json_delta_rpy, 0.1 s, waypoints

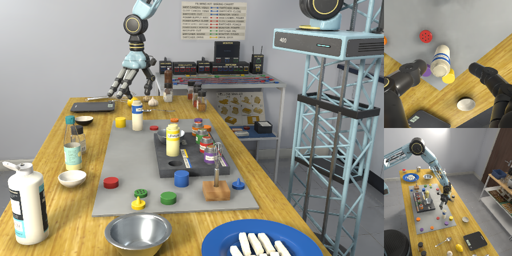R 642 -393 1082, -1 1 -100, 94 33 0, 70, tips 0 -48 174, 30 125 157, 0 46 177, -30 123 159. Base. Camera 1219 1116 1455, -46 -83 -31, -88 48 2

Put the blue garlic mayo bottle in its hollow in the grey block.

{"arm": {"position": {"x": -0.5, "y": -18.9, "z": -14.5}, "rotation": {"roll": -0.5, "pitch": -0.3, "yaw": 0.6}, "thumb": {"thumb_x": 0.0, "thumb_y": -0.1, "thumb_z": -0.1}, "index": {"index_x": 0.0, "index_y": 0.9, "index_z": -0.5}, "middle": {"middle_x": 0.0, "middle_y": 0.4, "middle_z": 0.5}, "ring": {"ring_x": 0.0, "ring_y": 2.4, "ring_z": -2.4}}, "base": {"forward": 0.5, "left": 0.0, "turn_left": 0.0}}
